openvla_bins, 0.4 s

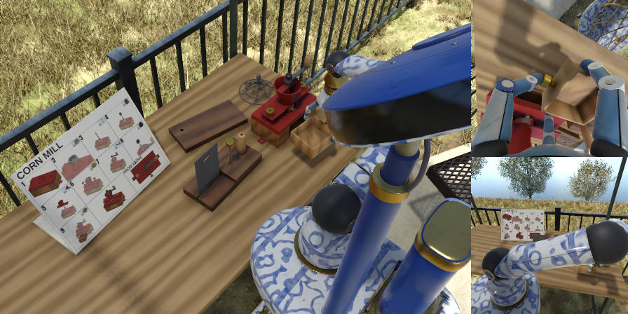R 299 -108 1532, 1 63 78, -74 53 -42, 82, tips 0 -21 146, 55 31 149, -55 30 149. Base. Camera 1233, 0 -64 -77

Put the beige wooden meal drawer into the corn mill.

134 124 119 127 182 195 120 128 128 128 128 128 128 128 128 128 128 128 128
